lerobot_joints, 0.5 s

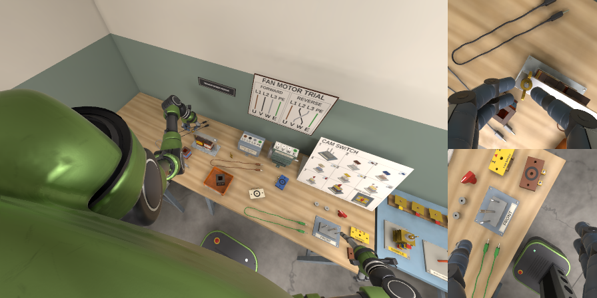R joints 52 -21 123 45 -86 91, 339 -400 197, 22 -14 -97, -80 -59 -10, 126, tips 0 -75 146, 12 74 147, -12 74 147. L joints 39 29 63 38 -90 75, 574 539 167, 12 13 -98, 46 -88 -6, 20, tips 0 19 146, 12 -17 146, -12 -18 147. Torso joints 841. Camera 93 36 983, 46 26 -85, 50 -87 0
{"right_j1.pos": 51.8, "right_j2.pos": -21.0, "right_j3.pos": 123.3, "right_j4.pos": 45.1, "right_j5.pos": -86.5, "right_j6.pos": 91.0, "right_grip.pos": 100, "right_thumb_x.pos": 0.0, "right_thumb_y.pos": -74.9, "right_thumb_z.pos": 145.6, "right_index_x.pos": 11.5, "right_index_y.pos": 73.7, "right_index_z.pos": 146.7, "right_middle_x.pos": -11.5, "right_middle_y.pos": 73.7, "right_middle_z.pos": 146.7, "left_j1.pos": 39.1, "left_j2.pos": 28.7, "left_j3.pos": 62.6, "left_j4.pos": 37.8, "left_j5.pos": -90.4, "left_j6.pos": 75.2, "left_grip.pos": 16, "left_thumb_x.pos": 0.0, "left_thumb_y.pos": 19.3, "left_thumb_z.pos": 145.8, "left_index_x.pos": 11.5, "left_index_y.pos": -17.4, "left_index_z.pos": 146.2, "left_middle_x.pos": -11.5, "left_middle_y.pos": -17.6, "left_middle_z.pos": 146.5, "t1.pos": 840.9}

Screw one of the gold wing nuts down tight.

{"right_j1.pos": 51.8, "right_j2.pos": -21.0, "right_j3.pos": 123.3, "right_j4.pos": 45.1, "right_j5.pos": -86.5, "right_j6.pos": 91.0, "right_grip.pos": 100, "right_thumb_x.pos": 0.0, "right_thumb_y.pos": -74.8, "right_thumb_z.pos": 145.6, "right_index_x.pos": 11.5, "right_index_y.pos": 73.6, "right_index_z.pos": 146.8, "right_middle_x.pos": -11.5, "right_middle_y.pos": 73.6, "right_middle_z.pos": 146.8, "left_j1.pos": 39.0, "left_j2.pos": 32.0, "left_j3.pos": 57.2, "left_j4.pos": 33.5, "left_j5.pos": -100.9, "left_j6.pos": 54.0, "left_grip.pos": 15, "left_thumb_x.pos": 0.0, "left_thumb_y.pos": 19.2, "left_thumb_z.pos": 145.9, "left_index_x.pos": 11.5, "left_index_y.pos": -17.8, "left_index_z.pos": 146.3, "left_middle_x.pos": -11.5, "left_middle_y.pos": -18.0, "left_middle_z.pos": 146.4, "t1.pos": 840.9}
